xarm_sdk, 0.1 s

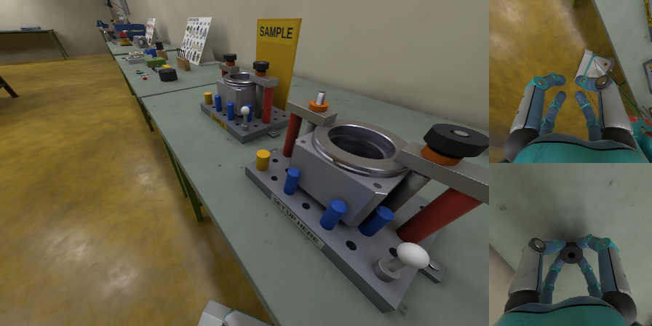R 566 -402 842, 0 -1 -100, 12 99 -1, 27, tips 0 -19 122, 21 0 122, 0 22 122, -20 0 123. L 314 444 1109, 0 0 -100, 88 -47 0, 24, tips 0 19 123, 19 0 123, 0 -19 123, -19 0 124. Base. Camera 157 26 1033, 71 23 -66, 31 -95 0
right.set_servo_cartesian([565.6, -402.3, 841.5, -179.7, -0.2, 173.0])
right.set_gripper_position(181)
right.move_thumb(0.0, -18.6, 122.5)
right.move_index(20.8, 0.0, 121.8)
right.move_middle(0.0, 21.6, 122.3)
right.move_ring(-19.6, 0.0, 122.5)
left.set_servo_cartesian([313.8, 443.5, 1109.3, 179.8, -0.2, 62.1])
left.set_gripper_position(163)
left.move_thumb(0.0, 18.9, 122.8)
left.move_index(18.9, 0.0, 123.4)
left.move_middle(0.0, -18.7, 122.9)
left.move_ring(-19.3, 0.0, 123.5)
base.move(0.0, 0.0, 0.0)

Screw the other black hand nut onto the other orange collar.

right.set_servo_cartesian([557.0, -383.2, 869.6, -179.7, -0.2, 181.0])
right.set_gripper_position(81)
right.move_thumb(0.0, 2.1, 110.1)
right.move_index(-7.2, 0.0, 104.7)
right.move_middle(0.0, -8.4, 103.7)
right.move_ring(10.3, 0.0, 103.0)
left.set_servo_cartesian([313.6, 443.7, 1109.4, 179.8, -0.2, 62.1])
left.set_gripper_position(167)
left.move_thumb(0.0, 19.0, 122.8)
left.move_index(19.1, 0.0, 123.4)
left.move_middle(0.0, -18.8, 122.9)
left.move_ring(-19.4, 0.0, 123.5)
base.move(0.0, -0.1, 0.0)
